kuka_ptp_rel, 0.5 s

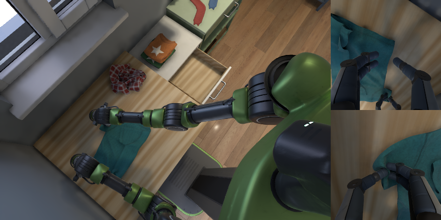R joints -31 32 44 -15 -39 -157, 619 87 774, -2 -1 -100, -96 -29 2, 0, tips 0 -4 138, 12 9 142, -12 9 142. L joints 8 -2 100 -9 -60 -166, 513 294 829, -1 -1 -100, 94 34 -2, 31, tips 0 25 145, 12 -24 146, -12 -24 147. Torso joints 674. Base. Camera 210 106 1918, 15 -24 -96, -79 -61 3

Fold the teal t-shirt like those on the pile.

R: PTP_REL {A1 -0.12, A2 -1.18, A3 1.56, A4 0.03, A5 -0.42, A6 0.02}
R: SET_thumb({thumb_x 0.0, thumb_y 4.9, thumb_z -0.6})
R: SET_index({index_x 0.0, index_y -3.7, index_z -0.9})
R: SET_middle({middle_x 0.0, middle_y -3.5, middle_z -1.1})
L: PTP_REL {A1 -0.01, A2 0.06, A3 -0.08, A4 -0.01, A5 0.00, A6 0.01}
L: GRIP(30.9)
